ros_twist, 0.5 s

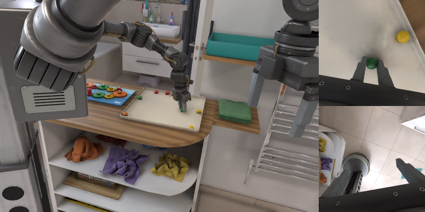R 476 -436 414, 0 0 -100, 0 -100 0, 110. L 633 320 21, 24 7 -97, 26 -97 0, 25. Base. Camera 140 -755 619, 28 85 -45, 96 -28 6

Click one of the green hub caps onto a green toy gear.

right_twist: {linear: {x: 0.000, y: 0.000, z: 0.000}, angular: {x: 0.00, y: 0.00, z: 0.00}}
right_gripper: {position: 0.110}
left_twist: {linear: {x: -0.023, y: 0.013, z: 0.065}, angular: {x: 0.00, y: 0.00, z: 0.01}}
left_gripper: {position: 0.012}
cmd_vel: {linear: {x: 0.000, y: 0.000}, angular: {z: 0.000}}
